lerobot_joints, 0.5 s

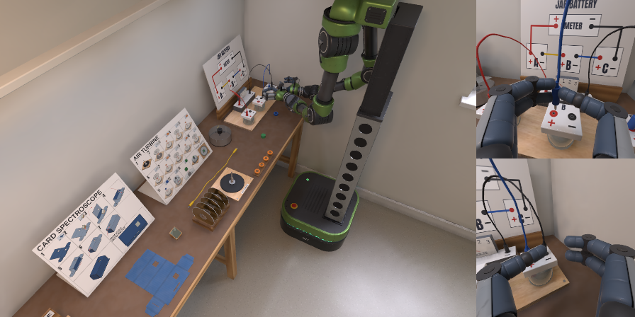R joints -6 -24 84 -16 29 102, 467 -239 964, 90 -44 -1, -44 -90 5, 24, tips 0 -21 129, 12 20 130, -12 20 130. L joints -50 -3 70 45 29 47, 516 -56 983, 99 17 -1, 17 -98 -5, 4, tips 0 12 127, 12 -9 130, -12 -10 130. Torso joints 793. Base. Camera -161 1421 2138, 34 -59 -73, -87 -48 -2
{"right_j1.pos": -6.2, "right_j2.pos": -24.3, "right_j3.pos": 83.7, "right_j4.pos": -16.0, "right_j5.pos": 29.3, "right_j6.pos": 102.1, "right_grip.pos": 19, "right_thumb_x.pos": 0.0, "right_thumb_y.pos": -20.6, "right_thumb_z.pos": 129.3, "right_index_x.pos": 11.5, "right_index_y.pos": 20.1, "right_index_z.pos": 130.5, "right_middle_x.pos": -11.5, "right_middle_y.pos": 20.1, "right_middle_z.pos": 130.3, "left_j1.pos": -50.2, "left_j2.pos": -2.9, "left_j3.pos": 69.6, "left_j4.pos": 45.2, "left_j5.pos": 28.6, "left_j6.pos": 47.1, "left_grip.pos": 3, "left_thumb_x.pos": 0.0, "left_thumb_y.pos": 11.9, "left_thumb_z.pos": 126.9, "left_index_x.pos": 11.5, "left_index_y.pos": -8.6, "left_index_z.pos": 129.7, "left_middle_x.pos": -11.5, "left_middle_y.pos": -9.9, "left_middle_z.pos": 130.3, "t1.pos": 792.9, "forward.pos": 0.0, "left.pos": 0.0, "turn_left.pos": 0.0}

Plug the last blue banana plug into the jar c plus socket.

{"right_j1.pos": -0.1, "right_j2.pos": -26.4, "right_j3.pos": 86.9, "right_j4.pos": -28.1, "right_j5.pos": 30.2, "right_j6.pos": 112.4, "right_grip.pos": 19, "right_thumb_x.pos": 0.0, "right_thumb_y.pos": -20.6, "right_thumb_z.pos": 129.4, "right_index_x.pos": 11.5, "right_index_y.pos": 20.9, "right_index_z.pos": 130.3, "right_middle_x.pos": -11.5, "right_middle_y.pos": 20.9, "right_middle_z.pos": 130.3, "left_j1.pos": -51.3, "left_j2.pos": 4.6, "left_j3.pos": 58.9, "left_j4.pos": 43.1, "left_j5.pos": 31.4, "left_j6.pos": 50.1, "left_grip.pos": 0, "left_thumb_x.pos": 0.0, "left_thumb_y.pos": 5.0, "left_thumb_z.pos": 123.1, "left_index_x.pos": 11.5, "left_index_y.pos": -1.9, "left_index_z.pos": 126.0, "left_middle_x.pos": -11.5, "left_middle_y.pos": -2.7, "left_middle_z.pos": 126.8, "t1.pos": 792.9, "forward.pos": 0.0, "left.pos": 0.0, "turn_left.pos": 0.0}
